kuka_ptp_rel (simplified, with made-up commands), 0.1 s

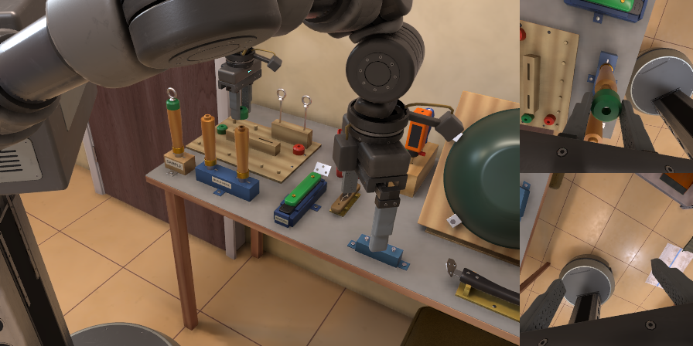R joints 126 35 -127 97 -72 27 147, 543 -326 370, 0 0 -100, 0 -100 0, 110. L joints 108 34 -116 123 -69 4 -45, 441 237 241, 0 0 -100, -66 -75 0, 35. Torso joints 764. Base. Camera 337 -793 771, 12 81 -57, 99 -14 0

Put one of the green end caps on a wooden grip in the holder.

R: PTP_REL {A1 0.04, A2 0.04, A3 0.01, A4 0.08, A5 -0.01, A6 -0.02, A7 0.04}
L: PTP_REL {A1 -0.94, A2 -0.10, A3 -0.23, A4 -0.33, A5 0.28, A6 -0.95, A7 -0.25}
L: GRIP(24.8)
